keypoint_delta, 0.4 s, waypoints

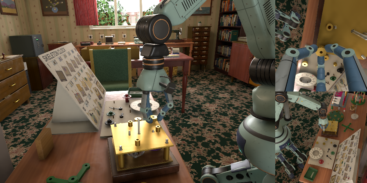R 42 267 530, 0 100 -1, -99 0 11, 19, tips 0 -17 146, 15 9 147, -16 9 146. Base. Camera 360, -1 33 94, 100 2 0

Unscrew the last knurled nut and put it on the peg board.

R500499499479500524523500480t500510496i486490492m514494493
